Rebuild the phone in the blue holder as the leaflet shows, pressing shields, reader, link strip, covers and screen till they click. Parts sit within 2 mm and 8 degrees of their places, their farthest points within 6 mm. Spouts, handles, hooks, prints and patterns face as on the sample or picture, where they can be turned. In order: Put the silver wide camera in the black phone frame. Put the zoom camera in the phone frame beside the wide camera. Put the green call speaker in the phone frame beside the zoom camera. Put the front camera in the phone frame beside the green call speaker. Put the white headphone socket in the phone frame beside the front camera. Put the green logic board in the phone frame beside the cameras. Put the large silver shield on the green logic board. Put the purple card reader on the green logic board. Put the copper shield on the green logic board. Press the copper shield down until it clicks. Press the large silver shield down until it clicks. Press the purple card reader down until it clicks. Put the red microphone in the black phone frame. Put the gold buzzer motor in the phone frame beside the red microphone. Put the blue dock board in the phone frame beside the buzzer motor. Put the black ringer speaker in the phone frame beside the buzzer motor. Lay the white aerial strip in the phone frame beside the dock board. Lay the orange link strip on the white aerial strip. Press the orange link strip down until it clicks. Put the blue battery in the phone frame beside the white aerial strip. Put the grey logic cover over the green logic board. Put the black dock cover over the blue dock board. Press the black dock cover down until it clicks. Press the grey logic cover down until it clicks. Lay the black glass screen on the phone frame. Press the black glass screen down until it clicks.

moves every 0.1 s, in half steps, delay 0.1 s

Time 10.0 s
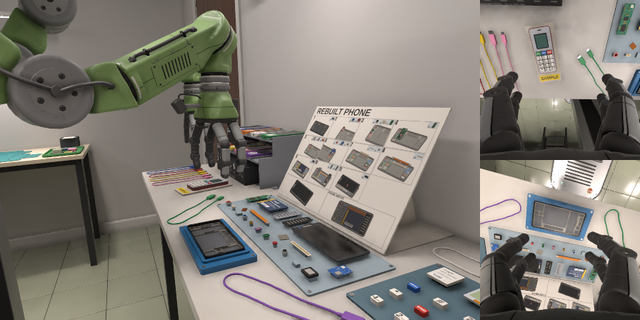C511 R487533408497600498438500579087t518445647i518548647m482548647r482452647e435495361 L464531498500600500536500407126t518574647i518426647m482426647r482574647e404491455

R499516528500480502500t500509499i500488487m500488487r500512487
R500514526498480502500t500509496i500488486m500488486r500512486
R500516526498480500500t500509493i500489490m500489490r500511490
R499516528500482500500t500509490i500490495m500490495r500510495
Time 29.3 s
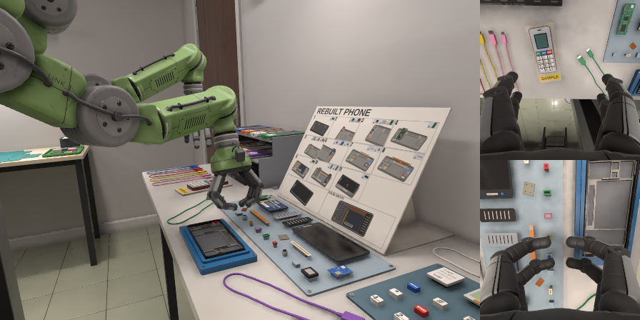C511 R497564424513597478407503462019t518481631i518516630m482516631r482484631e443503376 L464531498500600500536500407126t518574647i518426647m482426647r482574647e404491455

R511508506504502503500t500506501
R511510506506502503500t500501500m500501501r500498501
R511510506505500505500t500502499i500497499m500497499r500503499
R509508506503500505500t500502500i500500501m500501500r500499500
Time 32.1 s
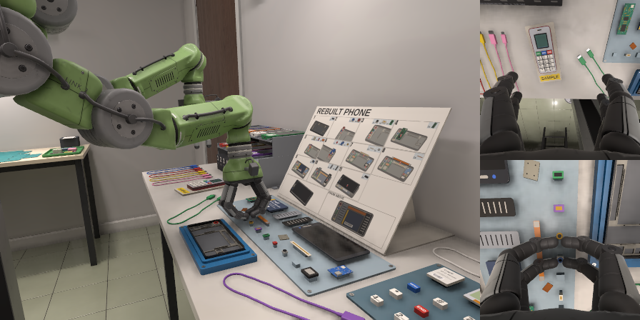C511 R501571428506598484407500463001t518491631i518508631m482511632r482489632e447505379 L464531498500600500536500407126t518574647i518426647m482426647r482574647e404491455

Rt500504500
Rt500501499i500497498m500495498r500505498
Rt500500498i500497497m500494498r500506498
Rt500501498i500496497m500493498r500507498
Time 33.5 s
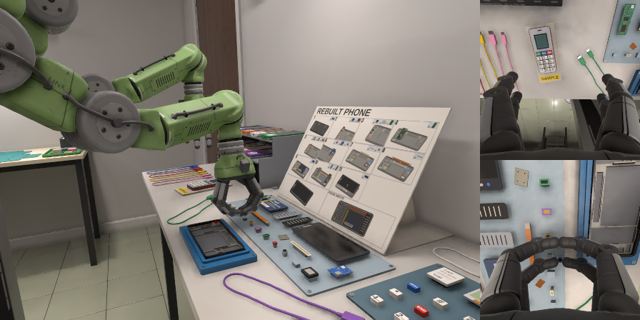C511 R495567424508599486407503464000t518493630i518505630m482511632r482489632e441506372 L465531498500600500536500407126t518574647i518426647m482426647r482574647e404491455

R436498459507500493500
R456506473505500497500
R478510486502500498500
R493514495
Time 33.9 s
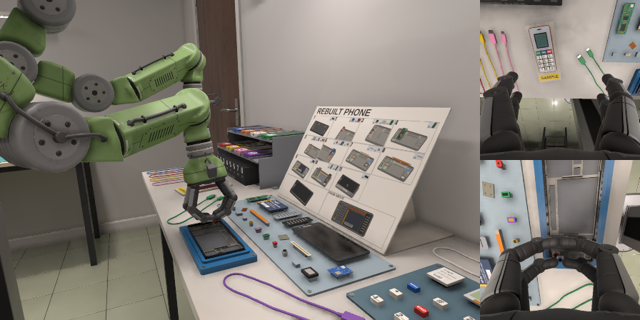C511 R481567415514599491407510464000t518493630i518505630m482511632r482489632e429509358 L464531498500600500536500407126t518574647i518426647m482426647r482574647e405491455

R498512500t500501499i500498498
R498508500
R498502498
R498500498
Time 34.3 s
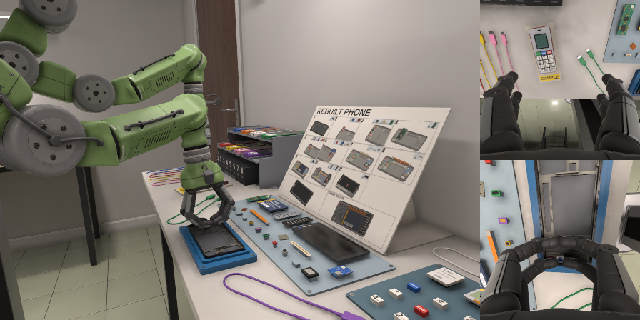C511 R481569415514599492407510464000t518493630i518506630m482511632r482489632e428510357 L464531498500600500536500407126t518574647i518426647m482426647r482574647e404491455

hold
hold
hold
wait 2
R500498500493500503500
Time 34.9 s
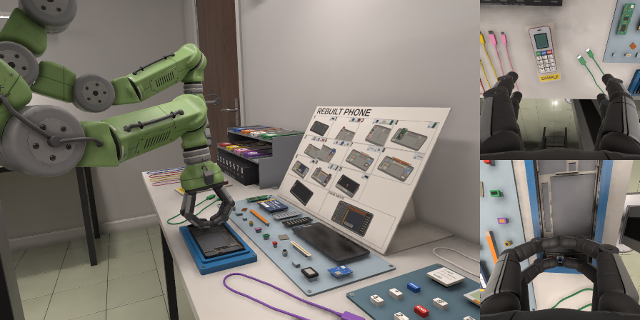C511 R481569415514599492407510464000t518493630i518506630m482511632r482489632e428510357 L464531498500600500536500407126t518574647i518426647m482426647r482574647e404491455

R500496502487500504500
R500498502489500502500
R498502500
hold
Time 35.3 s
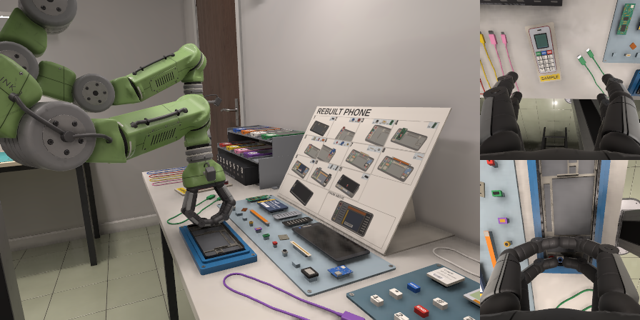C511 R481569415512598485407506463000t518493630i518506630m482511632r482489632e431509360 L464531498500600500536500407126t518574647i518426647m482426647r482574647e405491455

hold
hold
hold
hold
hold
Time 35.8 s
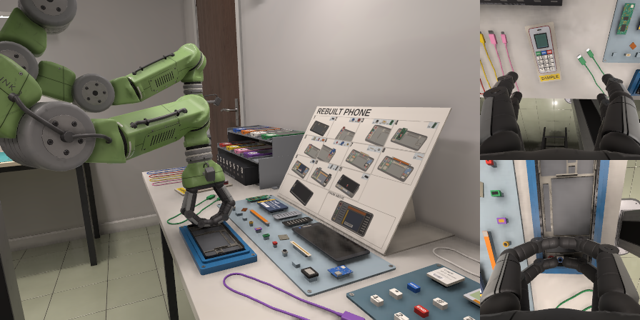C511 R481569415512598485407506463000t518493630i518506630m482511632r482489632e431509360 L464531498500600500536500407126t518574647i518426647m482426647r482574647e404491455

hold
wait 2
Rt500500499i500499499m500494497r500505497
Rt500497500i500503500m500498498r500502498
Rt500494500i500507500m500502498r500498498
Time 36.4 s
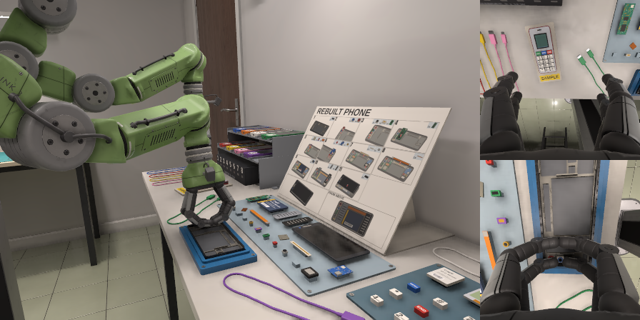C511 R481569415512598485407506463000t518492630i518506630m482511632r482489632e431509360 L464531498500600500536500407126t518574647i518426647m482426647r482574647e404491455

Rt500494501i500508501m500503499r500496499
Rm500504499r500496499
R498500500m500502500
Rm500501500r500499500
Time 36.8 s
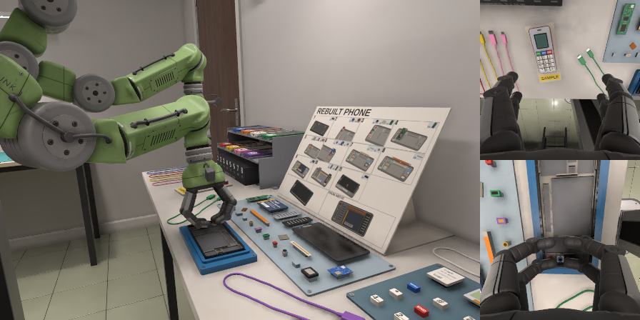C511 R481569415512598485407506463011t518486631i518513630m482514631r482486631e431509360 L464531498500600500536500407126t518574647i518426647m482426647r482574647e404491455

hold
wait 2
R500490498
R503480496t500498500i500502500m500502500r500498500
R518480489500500502500
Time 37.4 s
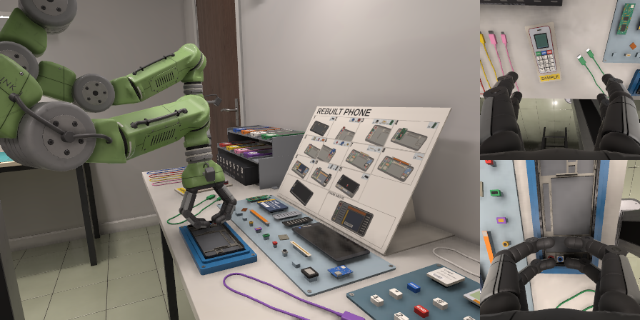C511 R481568415512598485407506463012t518486631i518514631m482514631r482485631e431508360 L464531498500600500536500407126t518574647i518426647m482426647r482574647e404491455

R538486480i500502500
R562492468500500502500
R580496458499500504500
R584500457
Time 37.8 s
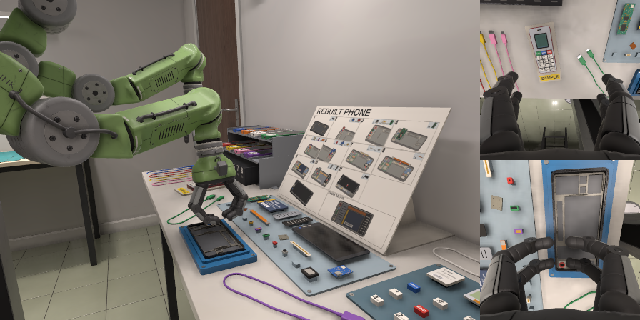C511 R489566411510598485407504463016t518484631i518516631m482516631r482484631e433507361 L464531498500600500536500407126t518574647i518426647m482426647r482574647e404491455

R577502460498500502500
R564506466498500502500
R553510472500500502500
R538512480
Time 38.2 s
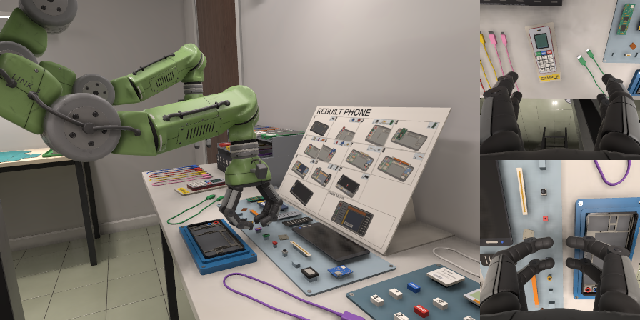C511 R506567403507598484407501464016t518484631i518516631m482516631r482483631e441506365 L464531498500600500536500407126t518574647i518426647m482426647r482574647e404491455

R525512486500500500500
R513506492
R503500496
hold
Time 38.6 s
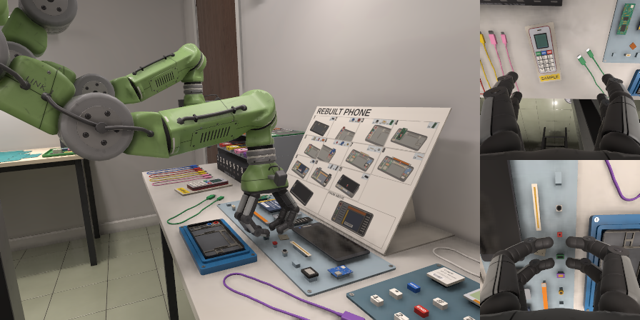C511 R512569400506599484407500463016t518484631i518516631m482516631r482483631e445506366 L464531498500600500536500407126t518574647i518426647m482426647r482574647e404491455

hold
hold
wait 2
R498504500
R498508500
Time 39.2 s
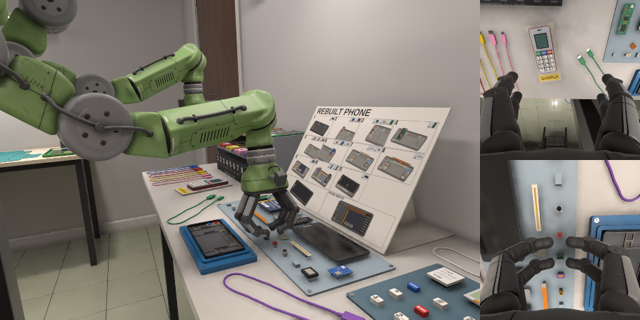C511 R512569400506599484407500463016t518484631i518516631m482516631r482483631e445507366 L464531498500600500536500407126t518574647i518426647m482426647r482574647e404491455

R498508500
R500506498500502500500
hold
R498502500500500500500
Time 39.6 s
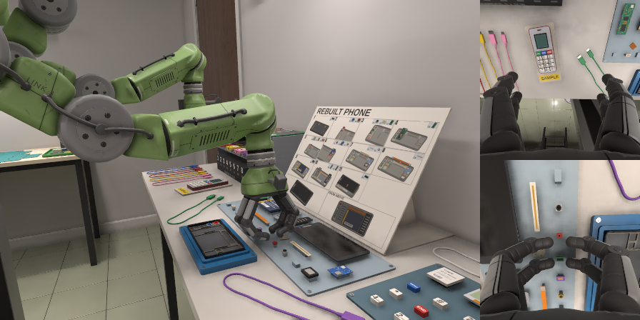C511 R512571400506599484407500464016t518484631i518516631m482516631r482483631e445507366 L464531498500600500536500407126t518574647i518426647m482426647r482574647e404491455

Rt500504500i500497500m500497500r500503500
Rt500506500i500495500m500495500r500505500
Ri500495500m500495500r500505500
Rt500504500i500495500m500495500r500505500
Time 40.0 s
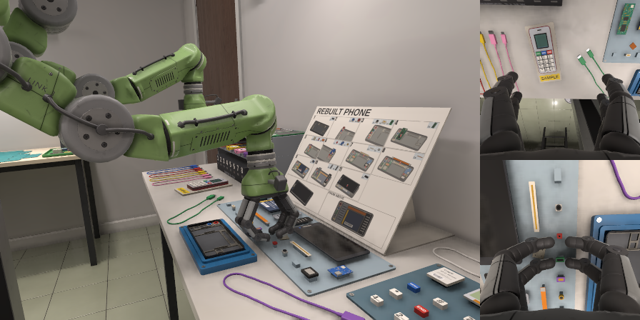C511 R512571400506599484407500464009t518488631i518513631m482513631r482486631e445507366 L464531498500600500536500407126t518574647i518426647m482426647r482574647e404491455

Rt500503500i500495500m500498500r500502500
Rt500503500i500495500m500500499r500500499
R498500498t500504500i500495500m500500499r500500499
Rt500504500i500496500
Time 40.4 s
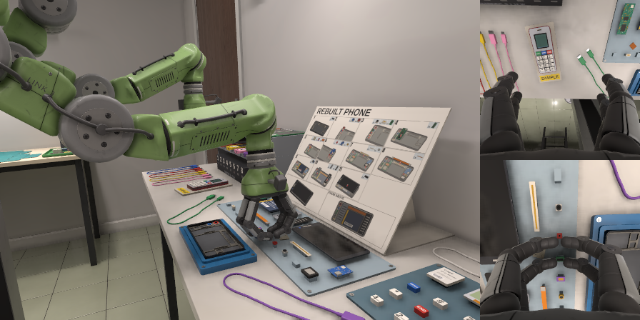C511 R512571400506599484407500464000t518492631i518508631m482512631r482487631e445507366 L464531498500600500536500407126t518574647i518426647m482426647r482574647e404491455

Rt500499499i500499499m500498499r500502499
Rt500500498i500497497m500496498r500504498
hold
Rt500503499i500495498m500494498r500506498
Rt500502499i500497499m500495498r500505498
hold
R498490500t500501499
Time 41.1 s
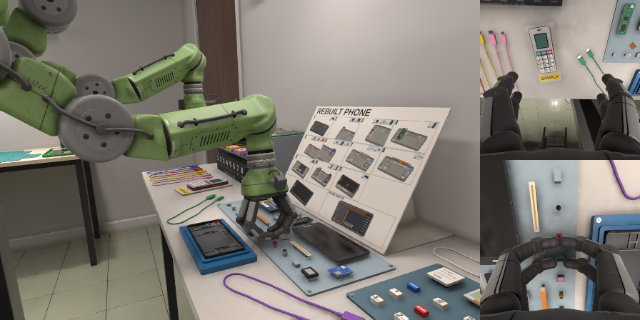C511 R512571400506599484407500464000t518493630i518505630m482512631r482488631e445507366 L464531498500600500536500407126t518574647i518426647m482426647r482574647e404491455

R496482499
R483482505
R466486513
R446488522502500500500
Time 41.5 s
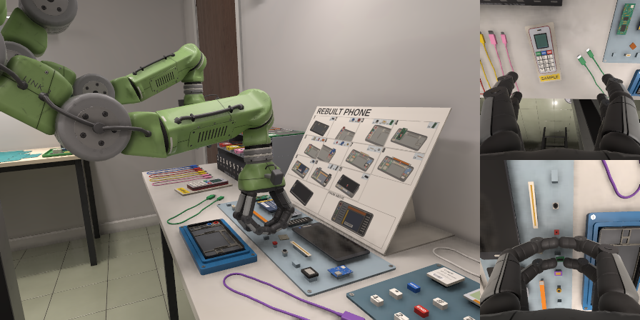C511 R508568401506599484407500464000t518492630i518505630m482512631r482488631e442506365 L464531498500600500536500407126t518574647i518426647m482426647r482574647e404491455

R431490527
R422492530
R420492532502500502500e468496485
R424496530504500503500e474496486
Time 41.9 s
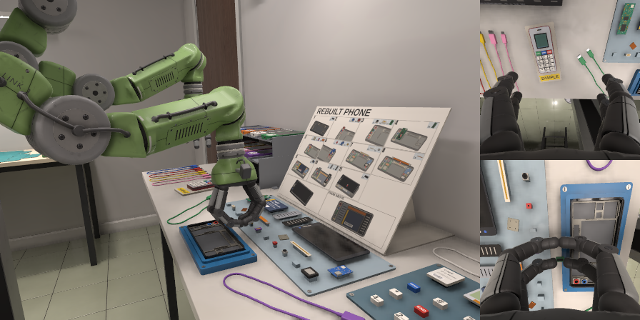C511 R494566407507599485407501464000t518492630i518505630m482512631r482488631e436507363 L464531498500600500536500407126t518574647i518426647m482426647r482574647e404491455

R433498528e478500488
R444502521e484504489
R455502517502500502500e489504492
R466504513504500503500e493502495
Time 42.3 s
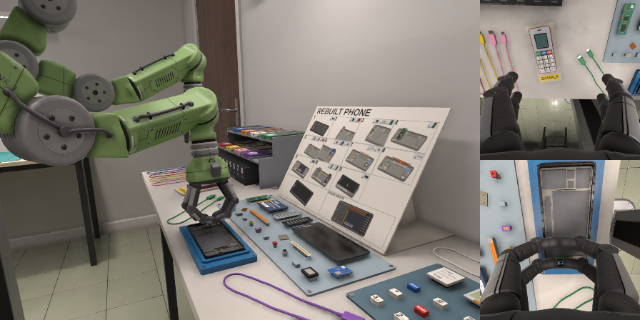C511 R480566413506599487407501464000t518492630i518505630m482512631r482488631e431507359 L464531498500600500536500407126t518574647i518426647m482426647r482574647e404491455

R476508508
R487510504
R496510499
R500510498
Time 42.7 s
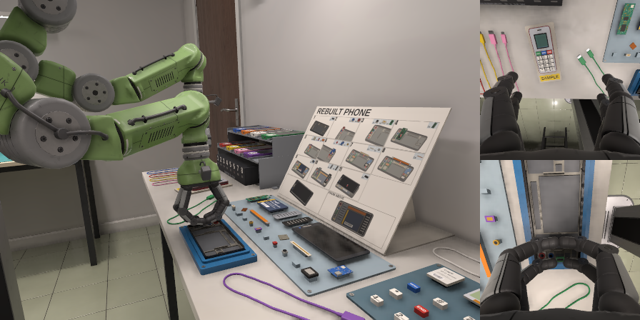C511 R477568415505599488407500464000t518492630i518505630m482512631r482488631e430508359 L464531498500600500536500407126t518574647i518426647m482426647r482574647e404491455

R500508498
R498504500
hold
R498500498
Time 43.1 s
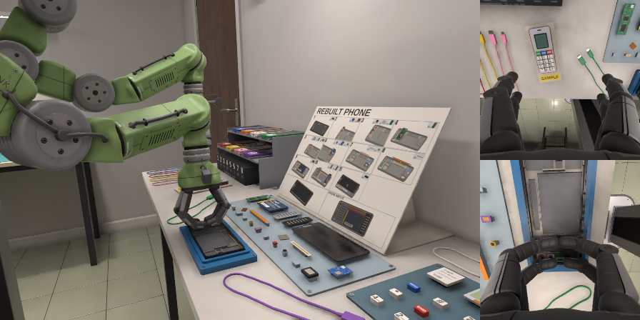C511 R477570415505599488407500464000t518492630i518505630m482512631r482488631e430508359 L464531498500600500536500407126t518574647i518426647m482426647r482574647e404491455

hold
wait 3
R500498500498500500500
R500496500
R498498500
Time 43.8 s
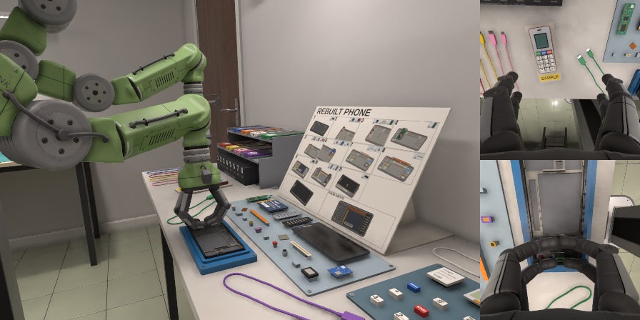C511 R477569415505599487407500464000t518492630i518505630m482512631r482488631e430508359 L464531498500600500536500407126t518574647i518426647m482426647r482574647e404491455

hold
R498500498
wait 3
Ri500499499m500496498r500504498
Rt500497500i500503500m500499499r500501499
Rt500493501i500508501m500502500r500498500
Rt500493501i500509501m500503500r500497500
Rm500504500
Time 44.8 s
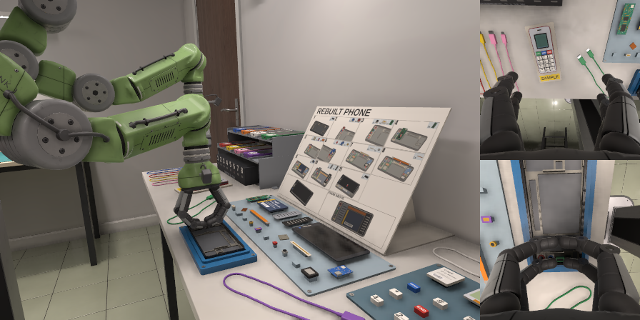C511 R477569415505599487407500464002t518490630i518508630m482512631r482487631e430508359 L464531498500600500536500407126t518574647i518426647m482426647r482574647e404491455

Rt500498500i500504500m500502500
hold
hold
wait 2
R498490500
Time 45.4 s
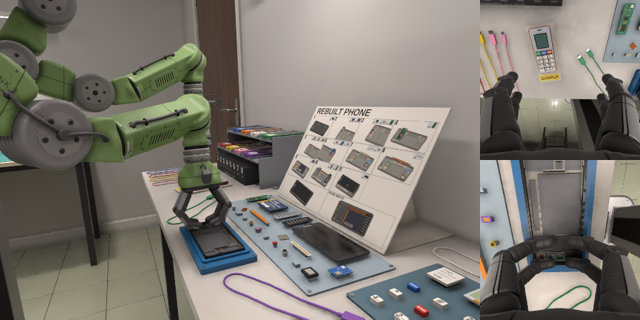C511 R477569415505599487407500464014t518485631i518515631m482515631r482485631e430508359 L464531498500600500536500407126t518574647i518426647m482426647r482574647e404491455

R501480496
R514480486
R531486473498500500500
R549488459
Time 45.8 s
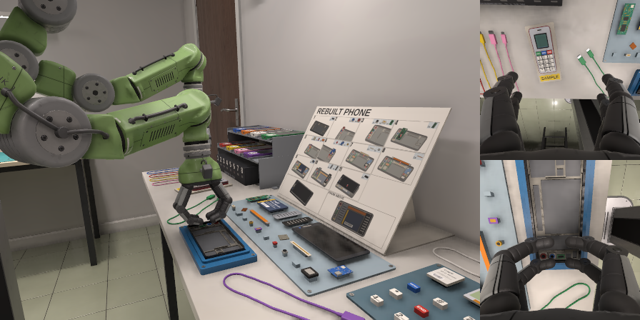C511 R479566413505599487407500464014t518485631i518515631m482515631r482485631e430507359 L464531498500600500536500407126t518574647i518426647m482426647r482574647e404491455

R565490448
R574492441498500498500
R577494438
R579498436498498498500
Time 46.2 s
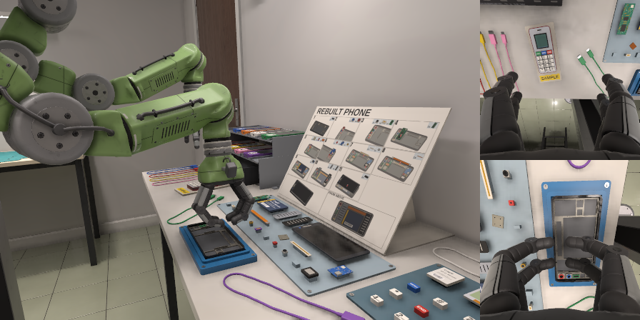C511 R491564403505599486407500464014t518485631i518515631m482515631r482485631e432506359 L464531498500600500536500407126t518574647i518426647m482426647r482574647e404491455

R577502438
R570504443
R563506449496500497500
R553510458
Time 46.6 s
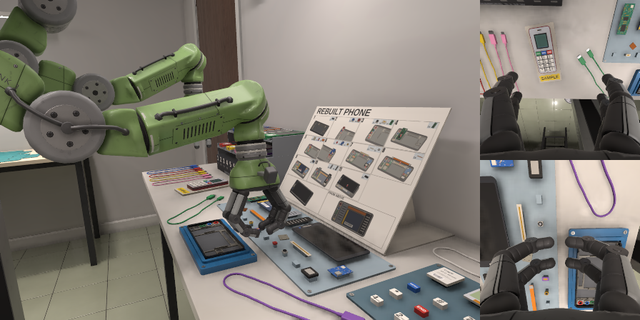C511 R508565390505599486407500463014t518485631i518515631m482515631r482485631e438505360 L464531498500600500536500407126t518574647i518426647m482426647r482574647e404491455

R542512464
R530512475
R519514483
R508508491
